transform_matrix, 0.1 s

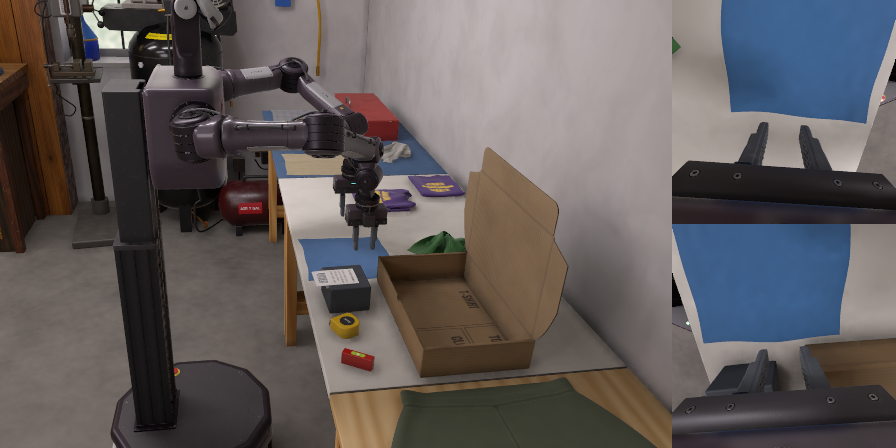R 521 -107 103, 0 0 -100, 100 1 0, 38. L 524 123 101, 0 0 -100, -100 0 0, 38. Base. Camera 157 -1594 902, 17 89 -43, 99 -17 4
right matrix: -0.011 1.000 -0.005 0.521 1.000 0.011 -0.005 -0.107 -0.005 -0.005 -1.000 0.103; gripper: 0.038
left matrix: 0.002 -1.000 -0.003 0.524 -1.000 -0.002 0.003 0.123 -0.003 0.003 -1.000 0.101; gripper: 0.038
base: 0.000 0.000 0.000

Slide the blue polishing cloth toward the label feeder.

right matrix: -0.011 1.000 0.004 0.560 1.000 0.011 0.002 -0.103 0.002 0.004 -1.000 0.095; gripper: 0.032
left matrix: 0.002 -1.000 0.004 0.565 -1.000 -0.002 0.001 0.125 -0.001 -0.004 -1.000 0.091; gripper: 0.032
